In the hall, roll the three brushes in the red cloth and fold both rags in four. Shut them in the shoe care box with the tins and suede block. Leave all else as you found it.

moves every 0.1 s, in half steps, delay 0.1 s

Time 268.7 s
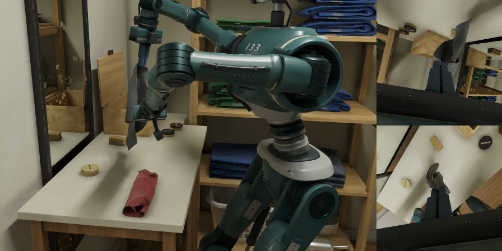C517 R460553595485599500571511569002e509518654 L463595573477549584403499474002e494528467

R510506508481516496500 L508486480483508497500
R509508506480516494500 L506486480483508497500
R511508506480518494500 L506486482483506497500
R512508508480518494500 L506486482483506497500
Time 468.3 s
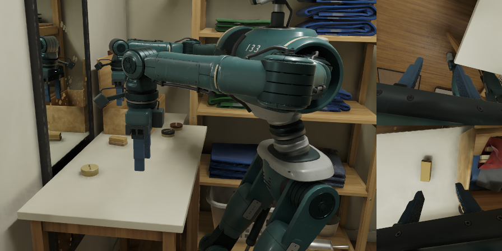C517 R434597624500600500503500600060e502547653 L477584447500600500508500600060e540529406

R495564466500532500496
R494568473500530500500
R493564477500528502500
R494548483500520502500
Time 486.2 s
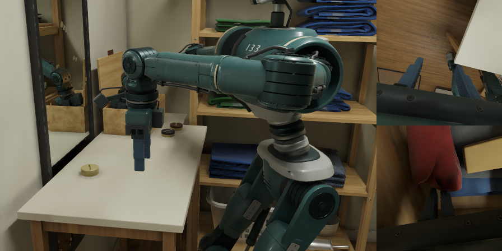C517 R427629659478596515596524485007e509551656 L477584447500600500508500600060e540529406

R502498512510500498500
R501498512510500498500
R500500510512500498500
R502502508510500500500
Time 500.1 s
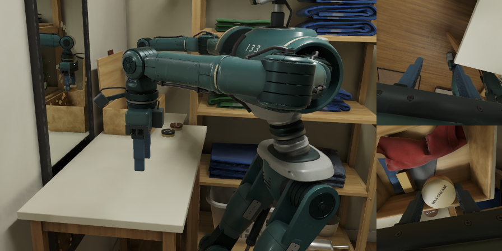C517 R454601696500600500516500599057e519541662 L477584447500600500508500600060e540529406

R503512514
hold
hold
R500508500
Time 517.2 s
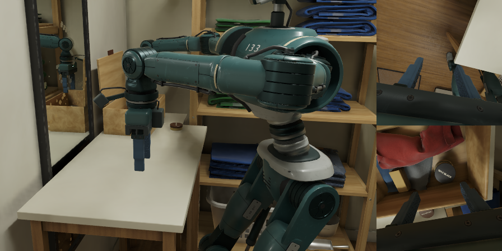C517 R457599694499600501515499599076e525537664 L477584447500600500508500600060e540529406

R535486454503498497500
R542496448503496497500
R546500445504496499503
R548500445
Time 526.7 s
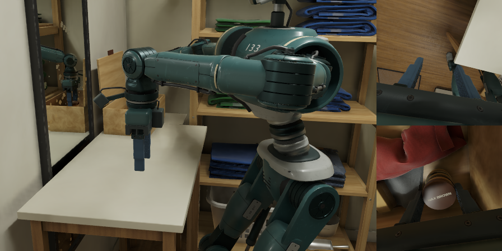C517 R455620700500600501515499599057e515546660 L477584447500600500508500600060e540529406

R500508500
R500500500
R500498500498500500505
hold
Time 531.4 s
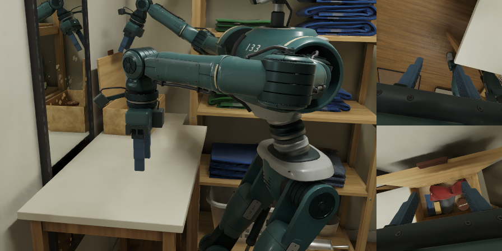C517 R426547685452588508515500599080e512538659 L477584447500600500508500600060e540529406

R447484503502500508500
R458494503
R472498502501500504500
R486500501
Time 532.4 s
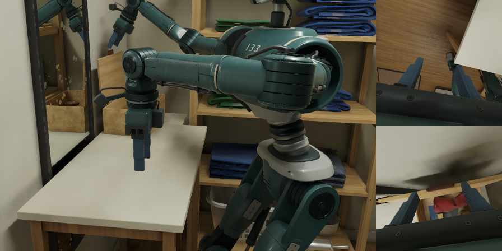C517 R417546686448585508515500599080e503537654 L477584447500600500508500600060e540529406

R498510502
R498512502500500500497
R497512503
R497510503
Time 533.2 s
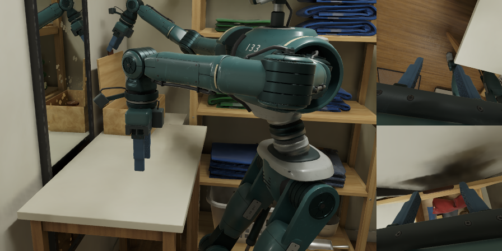C517 R415550687448585508515500599074e503539654 L477584447500600500508500600060e540529406

R494510501
R494510501
R496508501
hold
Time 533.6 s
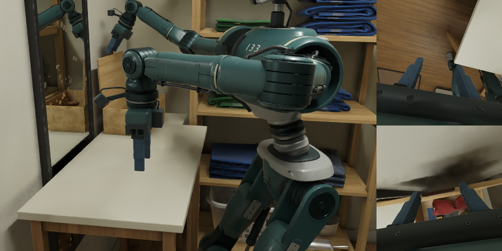C517 R414552687449585508515500599074e502539654 L477584447500600500508500600060e540529406

hold
hold
R500500500500500500497
R498500500500500500496
R500500500500500500497
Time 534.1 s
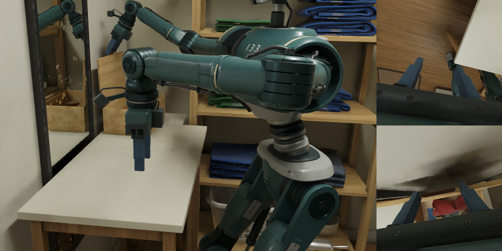C517 R414552687449585508515500599070e502539654 L477584447500600500508500600060e540529406

R500500500
R500500500500500500497
hold
R500500500500500500497
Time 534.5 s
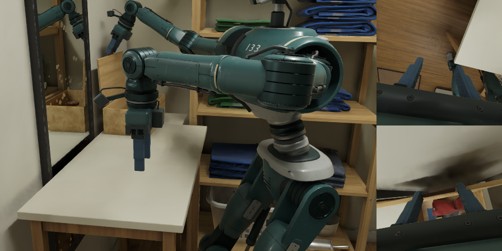C517 R414552687449585508515500599065e502539654 L477584447500600500508500600060e540529406

hold
R500500500500500500497
hold
R500500502500500500497
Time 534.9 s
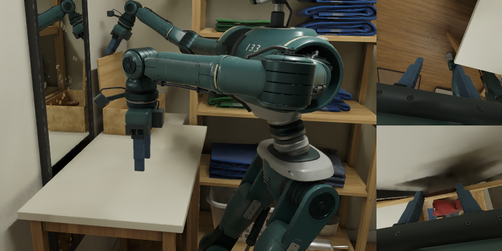C517 R414552687448585508515500599060e502539654 L477584447500600500508500600060e540529406

hold
hold
R500500502502500500496
R500500502502500500508
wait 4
R508500500
R516500499500502498500e519498514
R522500497
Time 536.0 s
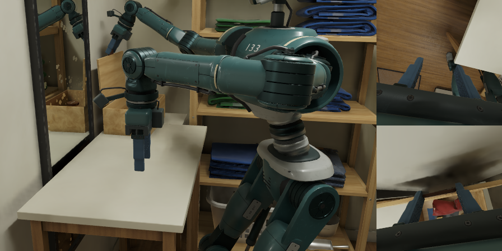C517 R415552686448585508515500599060e504539655 L477584447500600500508500600060e540529406

R524500497501500496500
R526502497501500496500
R528502496
R530502496499500496500
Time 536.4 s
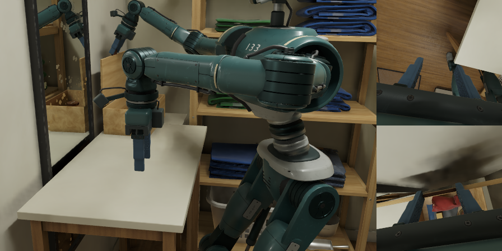C517 R419552686450586508516500599060e510539658 L477584447500600500508500600060e540528406

R532504495499500496500
R532506497499500496500
R534506497501500494500
R534508497501500494500
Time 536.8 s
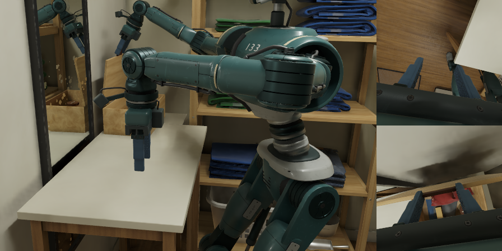C517 R426553684452587507516500599060e517538661 L477584447500600500508500600060e540528406

R534510497
R536510496501500496500
R534512497501500494500
R532512497
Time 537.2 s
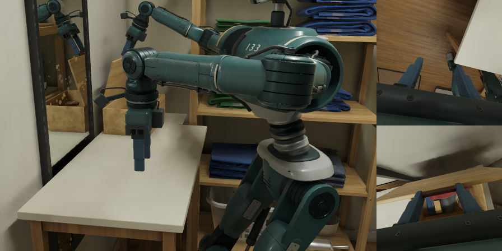C517 R433554683455589507516500599060e525535663 L477584447500600500508500600060e540528406

R532512497501500496500
R530514498501500496500e530490506
R528514498501500496500e526492505
R528514498501498496500e529496504
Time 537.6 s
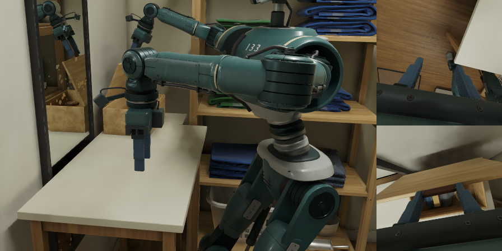C517 R439557682457590507516500599060e532532665 L477584447500600500508500600060e540529406

R526512499e529492504
R524512497499500496500
R520512498
R518510498
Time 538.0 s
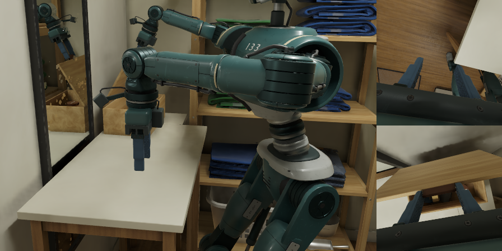C517 R445560681460591506516500599060e538531665 L477584447500600500508500600060e540528406

R514510499502500498500
R508506500
R504502501
hold
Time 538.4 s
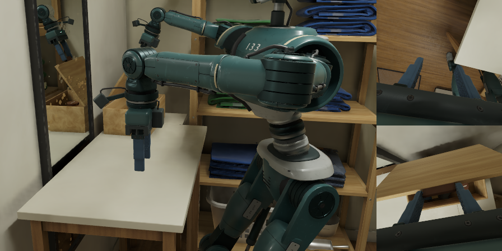C517 R447561681460592506516500599060e540530665 L477584447500600500508500600060e540528406

hold
R504504501
R510508500502500498500
R514510499
R516512499501500496500
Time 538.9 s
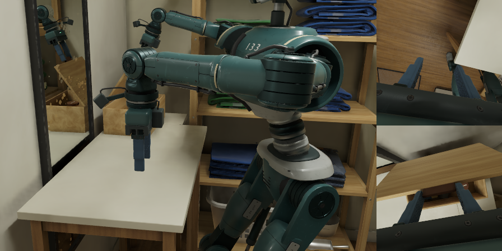C517 R448562681461592506516500599060e541530665 L477584447500600500508500600060e540528406

R518514498
R520516498499498496500
R520516498
R520518498501500496500
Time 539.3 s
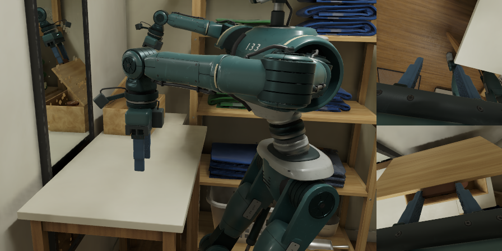C517 R452565680463593505515500599060e545529665 L477584447500600500508500600060e540528406

R520518498501500496500
R520520498
R520522498499498496500
R522524497
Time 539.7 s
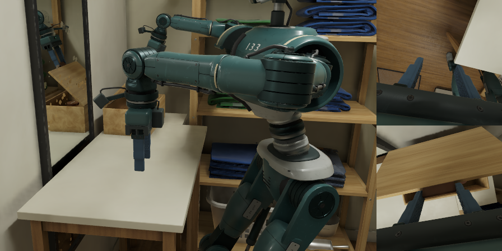C517 R456569679465593505516500599060e549527665 L477584447500600500508500600060e540528406

R520524498501500496500
R520526498501500496500
R520526498
R518528496501500496500
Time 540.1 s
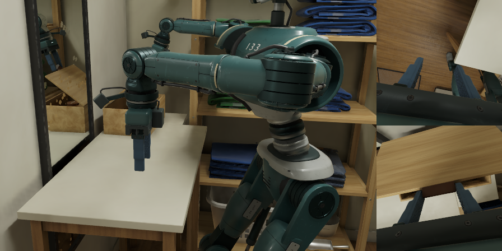C517 R461575679467594505516500599060e552526665 L477584447500600500508500600060e540528406

R518528496501500494500
R516528497
R516530497499498496500
R514530497499498496500
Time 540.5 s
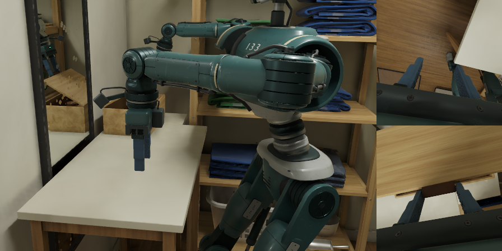C517 R464580678470595505516500599060e554526664 L477584447500600500508500600060e540528406

R514530497
R512528498499500496500
R510528498499500496500
R510528498499500496500
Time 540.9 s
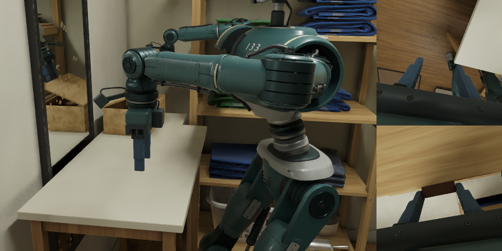C517 R467587678472596505516500599060e555525664 L477584447500600500508500600060e540528406

R508528498499500496500
R508526498
R506524499501498496500
R506524499
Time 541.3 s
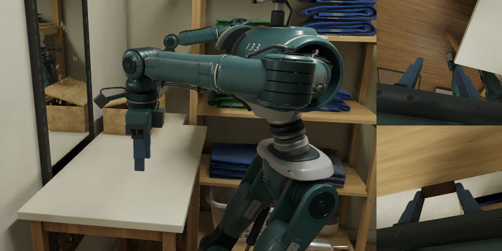C517 R469592677474596504516500599060e555525664 L477584447500600500508500600060e540528406

R504524499
R502520498500500498500
R502518498
R502516498
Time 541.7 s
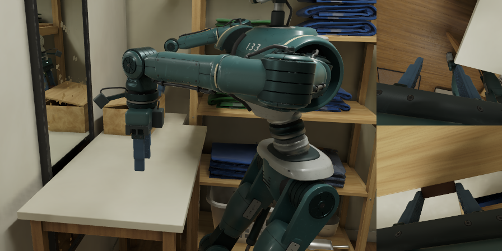C517 R470597677476597505516499599060e554525664 L477584447500600500508500600060e540528406

R500508498500498498500
hold
hold
R500500498
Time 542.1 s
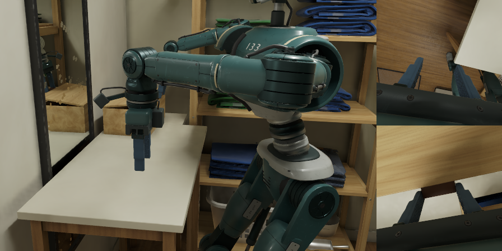C517 R470598677477597504516499599060e553526664 L477584447500600500508500600060e540528406

R500504500498498500500
R500508500
R500510500
R500512500
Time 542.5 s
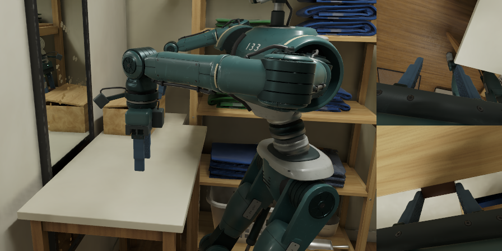C517 R470600677477597504515500599060e553526664 L477584447500600500508500600060e540528406

R502512500498500498500
R500512500
R500512500
R500512500500498498500
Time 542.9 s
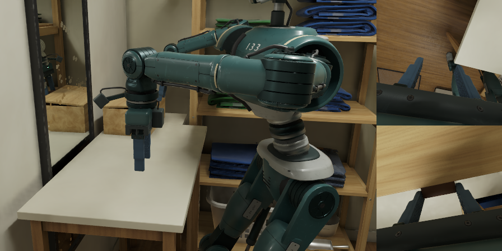C517 R470602677478597503516500599060e552526665 L477584447500600500508500600060e540528406

R500510500
R500510500
R500510500
R500508500
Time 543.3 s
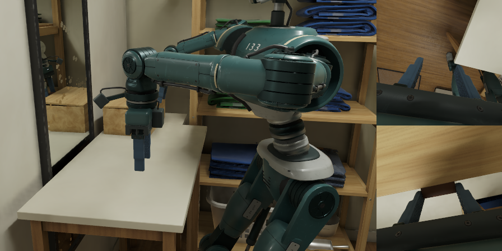C517 R470604677478598503515500599060e552526665 L477584447500600500508500600060e540528406

R500508500500500498500
R500508500
R500506500
R500506500
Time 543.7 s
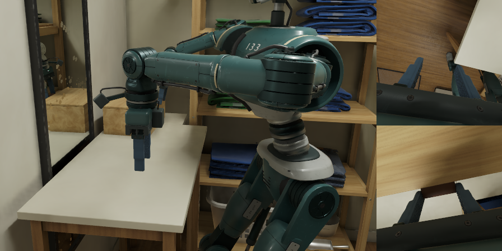C517 R471606677479598504516500599060e551526665 L477584447500600500508500600060e540528406

R500506500
R500500500500500500500
hold
hold
hold
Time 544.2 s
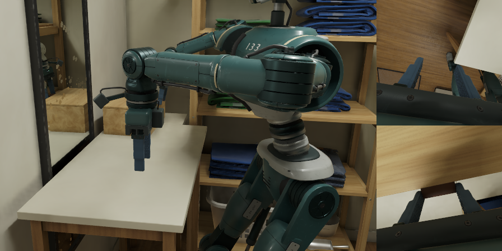C517 R471606677479598503516500599060e551526665 L477584447500600500508500600060e540528406

hold
hold
R500500500500498500490
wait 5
R500500500498498498520
R502492500
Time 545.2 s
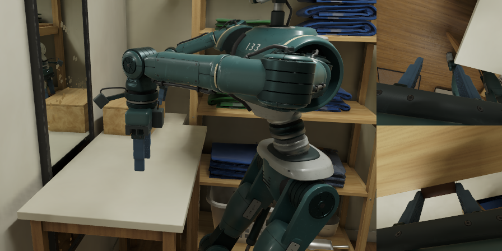C517 R471606677479598503516500599060e551526665 L477584447500600500508500600060e540528406

R504478499500498500524
R509460496500500500500
R514444491500500498512
R515442476499500496500
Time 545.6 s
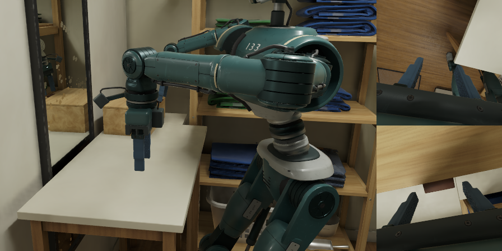C517 R472598676480598503515500599090e554525664 L477584447500600500508500600060e540528406

R516448458498500492506
R517456445498498490500
R517460437498498488505
R516466433498500490500
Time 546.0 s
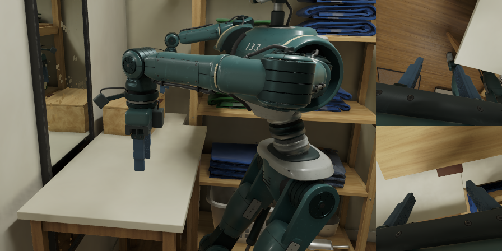C517 R476588666486599502514500599101e557522663 L477584447500600500508500600060e540528406

R514474432498502490500
R514482430498502492500
R513488426499502494504
R514492423499502494500e493506504
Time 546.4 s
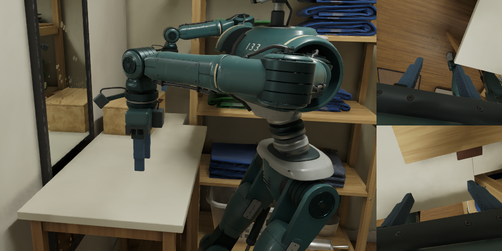C517 R479584650492600501516500599105e556520663 L477584447500600500508500600060e540528406

R514494423
R513494426499502496500
R513494428499502494503
R510494441
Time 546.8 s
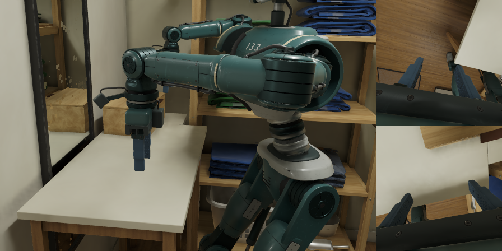C517 R482582635496600501517500599108e552522664 L477584447500600500508500600060e540528406

R505496458498502498500
R504498479
R502500491500500498500
hold
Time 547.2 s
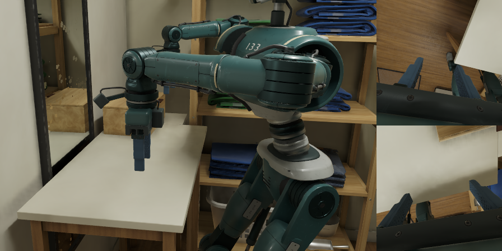C517 R483582629497600500518500598108e550523664 L477584447500600500508500600060e540528406

hold
hold
hold
hold
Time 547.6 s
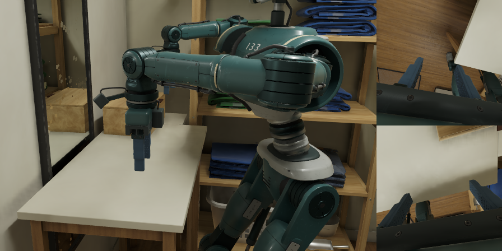C517 R483582629497600500518500598108e550523664 L477584447500600500508500600060e540528406

hold
hold
hold
hold
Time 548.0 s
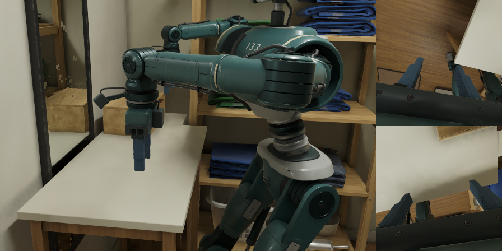C517 R483582629497600500517500598108e550523664 L477584447500600500508500600060e540528406

done
